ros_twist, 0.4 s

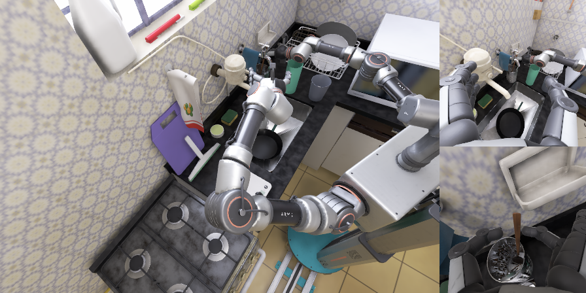R 940 -191 240, 92 22 -34, 12 -95 -27, 30, tips 0 -25 129, 23 102 129, 0 23 131, -23 102 129. L 558 132 489, 79 -55 -26, -57 -82 0, 121, tips 0 70 145, 23 -69 147, 0 -69 147, -23 -69 147. Base. Camera 62 607 1070, 49 -22 -84, -53 -84 -9

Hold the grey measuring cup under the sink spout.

right_twist: {linear: {x: -0.094, y: -0.021, z: 0.052}, angular: {x: -0.02, y: 0.01, z: 0.00}}
right_gripper: {position: 0.030}
right_thumb: {thumb_x: 0.000, thumb_y: 0.000, thumb_z: 0.000}
right_index: {index_x: 0.000, index_y: 0.000, index_z: 0.000}
right_middle: {middle_x: 0.000, middle_y: 0.000, middle_z: 0.000}
right_ring: {ring_x: 0.000, ring_y: 0.000, ring_z: 0.000}
left_twist: {linear: {x: 0.000, y: 0.000, z: 0.000}, angular: {x: 0.00, y: 0.00, z: 0.00}}
left_gripper: {position: 0.121}
left_thumb: {thumb_x: 0.000, thumb_y: 0.000, thumb_z: 0.000}
left_index: {index_x: 0.000, index_y: 0.000, index_z: 0.000}
left_middle: {middle_x: 0.000, middle_y: 0.000, middle_z: 0.000}
left_ring: {ring_x: 0.000, ring_y: 0.000, ring_z: 0.000}
cmd_vel: {linear: {x: 0.000, y: 0.000}, angular: {z: 0.000}}
